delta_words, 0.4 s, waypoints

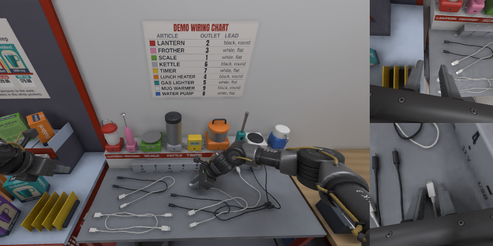R 41 676 435, -57 82 6, 11 0 99, 24. L -429 447 345, 10 86 51, 98 0 -19, 30. Base. Head -3 36. Camera 694, 0 59 81, 100 0 0

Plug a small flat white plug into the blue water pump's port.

R close 24 L down 1 B500500501
